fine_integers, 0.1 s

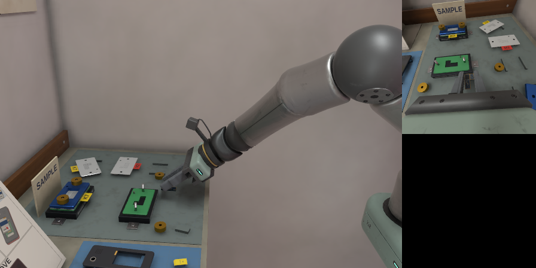R 621 -84 907, 78 -3 -63, -3 -100 1, 22. Base. Camera 523 627 1337, 2 -92 -38, -100 -4 4
62063,-8416,90677,28166,-444,13427,2206,0,0,0

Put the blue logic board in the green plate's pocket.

62856,-7757,90757,29010,3131,13893,1612,-5,-3,0
